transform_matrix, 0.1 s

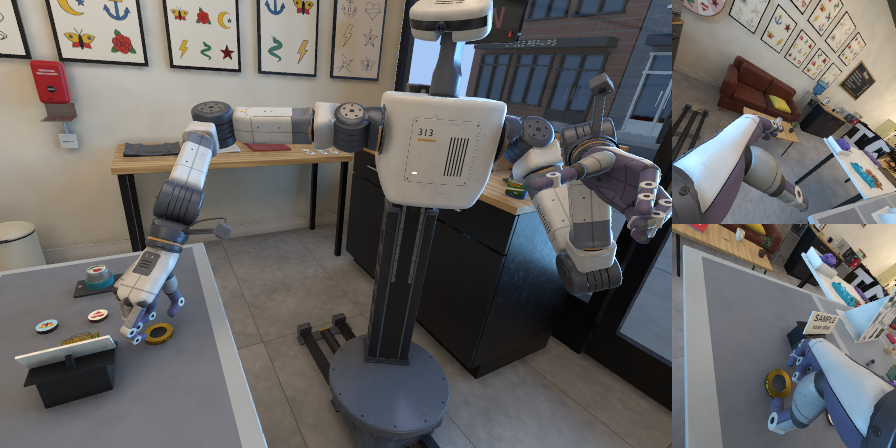R 512 -535 18, 0 0 -100, 97 -26 0, 34, tips 16 13 109, 15 80 110, 6 44 74, -10 40 66, -21 39 59. L 560 68 328, 52 -80 -29, -84 -53 -4, 96, tips 15 12 123, 21 -106 124, 4 -106 125, -13 -107 122, -28 -104 102. Base. Camera 969 -234 449, -91 -1 -41, -4 100 7
right matrix: 0.257 0.966 0.001 0.512 0.966 -0.257 0.001 -0.535 0.001 0.001 -1.000 0.018; gripper: 0.034; thumb: 0.016 0.013 0.109; index: 0.015 0.080 0.110; middle: 0.006 0.044 0.074; ring: -0.010 0.040 0.066; little: -0.021 0.039 0.059
left matrix: 0.123 -0.844 0.521 0.560 -0.259 -0.534 -0.804 0.068 0.958 -0.036 -0.285 0.328; gripper: 0.096; thumb: 0.015 0.012 0.123; index: 0.021 -0.106 0.124; middle: 0.004 -0.106 0.125; ring: -0.013 -0.107 0.122; little: -0.028 -0.104 0.102
base: 0.000 0.000 0.000

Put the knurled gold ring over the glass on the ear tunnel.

right matrix: 0.259 0.966 0.001 0.511 0.966 -0.259 0.001 -0.536 0.001 0.001 -1.000 -0.001
